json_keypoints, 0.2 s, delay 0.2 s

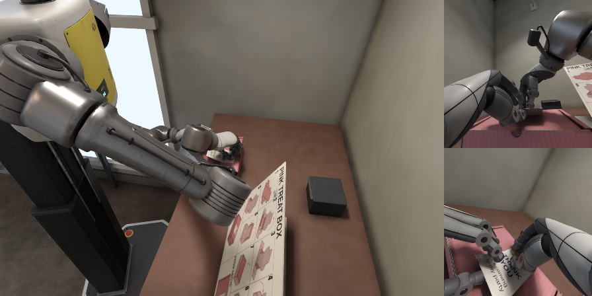R 474 103 876, 17 26 -95, 93 28 24, 11, tips 16 37 134, 25 64 136, 7 65 135, -11 65 131. L 402 129 893, 71 -54 -44, -61 -17 -77, 17, tips 16 -33 134, 25 -67 135, 7 -67 135, -11 -67 131. Base. Camera 345 -654 1551, 10 75 -65, 99 -15 -1
{"right": {"points": [453.4, 71.9, 990.1, 459.4, 98.6, 872.2, 488.4, 107.5, 879.9], "thumb": [16.3, 37.0, 134.2], "index": [25.3, 64.4, 135.6], "middle": [6.8, 64.8, 135.0], "ring": [-11.1, 64.9, 131.4]}, "left": {"points": [316.0, 194.3, 946.1, 390.1, 125.8, 878.6, 412.9, 132.3, 907.4], "thumb": [15.7, -33.4, 134.3], "index": [25.0, -67.0, 135.3], "middle": [6.9, -66.8, 134.8], "ring": [-11.1, -67.1, 131.3]}, "base": [0.0, 0.0, 0.000]}

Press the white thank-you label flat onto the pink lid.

{"right": {"points": [453.6, 70.4, 980.5, 449.6, 93.4, 859.9, 498.6, 108.4, 872.6], "thumb": [12.4, 15.6, 136.5], "middle": [6.8, 64.6, 135.0]}, "left": {"points": [314.1, 195.4, 946.5, 388.6, 127.1, 879.4, 410.6, 133.3, 907.1], "thumb": [16.4, -35.0, 133.8], "index": [24.4, -66.7, 134.8], "middle": [6.9, -66.9, 134.7], "ring": [-11.1, -67.3, 131.3]}}
